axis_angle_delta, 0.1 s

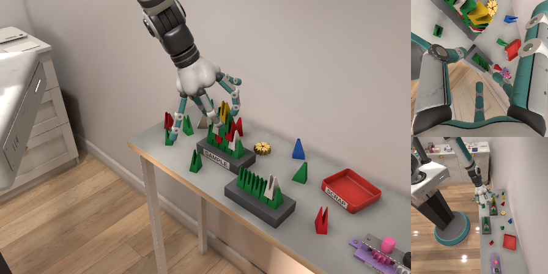R 522 199 206, 42 -11 -90, 39 -87 29, 68, tips 0 -50 147, 110 -36 132, 22 30 147, -23 31 147, -113 -37 129. Base. Camera 352 -503 652, 16 80 -58, 98 -20 -2

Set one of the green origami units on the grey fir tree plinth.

position: -1.6 3.1 -0.7; rotation: 0.81 0.33 -0.49 8.2; gripper: 4.8; thumb: 0.0 1.1 0.0; index: 0.2 -0.1 -0.3; middle: -0.7 -1.0 0.0; ring: 0.7 -1.0 0.0; little: 0.0 0.1 0.0
base: 0.0 0.0 0.0
